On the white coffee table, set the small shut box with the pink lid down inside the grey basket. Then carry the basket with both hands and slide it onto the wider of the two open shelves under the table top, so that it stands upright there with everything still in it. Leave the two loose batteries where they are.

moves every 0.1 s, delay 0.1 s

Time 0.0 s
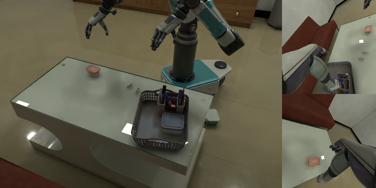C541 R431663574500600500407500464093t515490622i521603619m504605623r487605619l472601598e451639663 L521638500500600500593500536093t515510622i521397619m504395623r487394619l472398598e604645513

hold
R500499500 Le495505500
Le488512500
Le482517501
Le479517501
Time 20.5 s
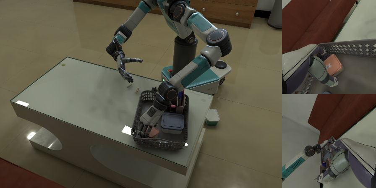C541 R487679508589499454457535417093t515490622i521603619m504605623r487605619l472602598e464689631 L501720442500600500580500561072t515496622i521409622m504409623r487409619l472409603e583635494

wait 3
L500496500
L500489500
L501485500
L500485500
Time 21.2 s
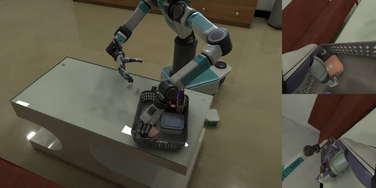C541 R487679508589499454457535417093t515490622i521603619m504605623r487605619l472602598e464689631 L501717442500600500580500561072t515496622i521409622m504409623r487409619l472409603e584633494

L500490501
L500495501
hold
hold
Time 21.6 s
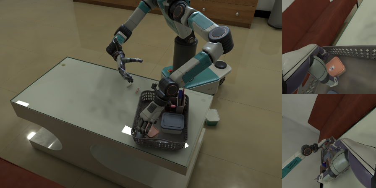C541 R487679508589499454457535417093t515490622i521603619m504605623r487605619l472602598e464689631 L501714442500600500580500561072t515496622i521409622m504409623r487409619l472409603e585632495

Lt500496500i500503501m500503500r500504500l500503501
Lt500492500i500507501m500507500r500508500l500506502
L501500500t500489500i500510501m500510500r500511500l500508503
Lt500490500i500511500m500511500r500511500l500508502
Lt500493500m500511500r500511500l500509502
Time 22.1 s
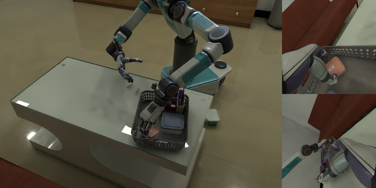C541 R487679508589499454457535417093t515490622i521603619m504605623r487605619l472602598e464689631 L501714442500600500580500561052t515486622i521419623m504419623r487420619l472417606e585632495

L500499500t500495500i500506500m500511500r500511500l500510502
Lt500496500i500507500m500511500r500511500l500508501
Lt500494500i500509500m500511500r500511500l500508501
Lt500493500i500509500m500506500r500505500l500509500
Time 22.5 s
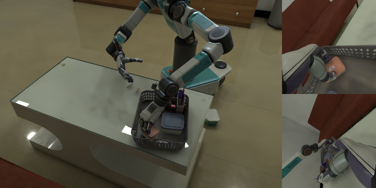C541 R487679508589499454457535417093t515490622i521603619m504605623r487605619l472602598e464689631 L501714442500600500580500561034t515480622i521428623m504433623r487434619l472428608e585632495

Lt500492500i500508500m500506500r500505500l500505500
Lt500491499i500507499
Lt500494499i500505499l500502500
Lt500495500l500504500
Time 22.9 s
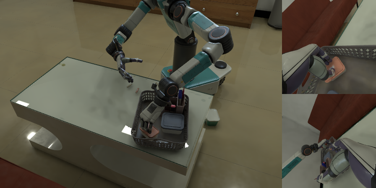C541 R487679508589499454457535417093t515490622i521603619m504605623r487605619l472602598e464689631 L501714442500600500580500561017t515470622i521438622m504438623r487438619l472433608e585632495

Lt500496500
Lt500497499i500499500m500502499
Lt501488495i500505499m500504498
Lt500499500i500499500m500500499
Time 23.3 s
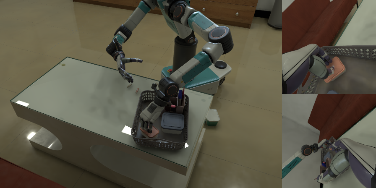C541 R487679508589499454457535417093t515490622i521603619m504605623r487605619l472602598e464689631 L501714442500600500580500561010t515465621i521439622m504440622r487438619l472437608e585632495

Lt500498500m501500500
L501500500t501493498i500502500m500502500
Lt502482492i500508498m500505498
L502500500i500509498
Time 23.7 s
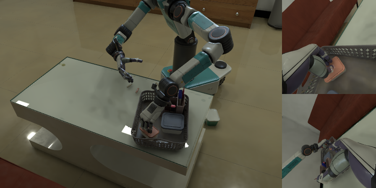C541 R487679508589499454457535417093t515490622i521603619m504605623r487605619l472602598e464689631 L501715442500600500580500561000t516455618i521442622m504443622r487438619l472437608e585632495

Lt499511504i500497501m500496501
hold
hold
L501500500
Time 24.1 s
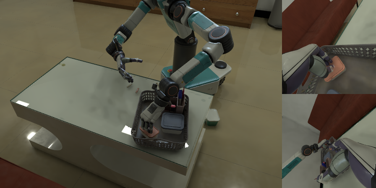C541 R487679508589499454457535417093t515490622i521603619m504605623r487605619l472602598e464689631 L502715442500600500580500561011t515465621i521440622m504439622r487438619l472437608e585632495

hold
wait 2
L501500500
hold
hold
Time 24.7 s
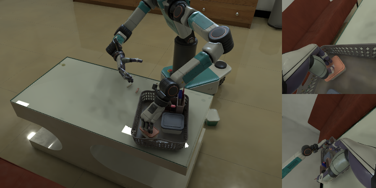C541 R487679508589499454457535417093t515490622i521603619m504605623r487605619l472602598e464689631 L502715442500600500580500561012t515466622i521439622m504439622r487438619l472437608e585632495

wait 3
L501501501
L501503501
L500504500
L500505500
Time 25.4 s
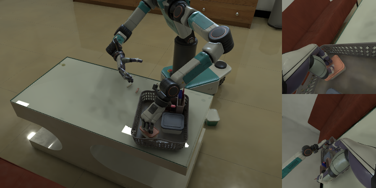C541 R487679508589499454457535417093t515490622i521603619m504605623r487605619l472602598e464689631 L502715442500600500580500561012t515466622i521439622m504439622r487438619l472437608e585632495

L500507500
L500509501
L501510501
L501511501t499499501
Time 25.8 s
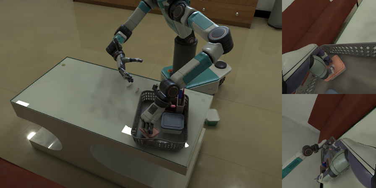C541 R487679508589499454457535417093t515490622i521603619m504605623r487605619l472602598e464689631 L502716442500600500579500561012t515467621i521439622m504439622r487438619l472437608e584632495

L501513501m500499501
L501515501t500498501
L501518501t500498501m500500501
L500502500
hold
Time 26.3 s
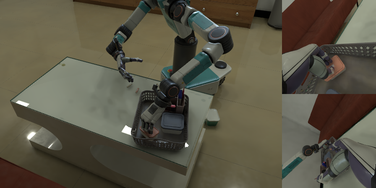C541 R487679508589499454457535417093t515490622i521603619m504605623r487605619l472602598e464690631 L502716442501600500580499561012t515466622i521439622m504439623r487438619l472437608e584632495

L500502500
hold
R500500500
Lm500500499
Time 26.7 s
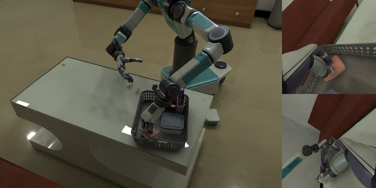C541 R487679508589499454457535417093t515490622i521603619m504605623r487605619l472602598e464689631 L502715442500600500580500561011t515466623i521439622m504439623r487438619l472437608e584632495

L501499501
L501489501
L501477500
L501465500t500501499
L499461501500499500500
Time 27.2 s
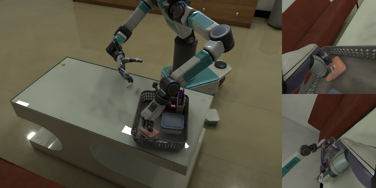C541 R487679508589499454457535417093t515490622i521603619m504605623r487605619l472602598e464689631 L502709442500600500579500561011t515465623i521439622m504439622r487438619l472437608e587628496

L495462503500496500500
L492469505500492500500
L489479507500487500500
L487488508500483500500
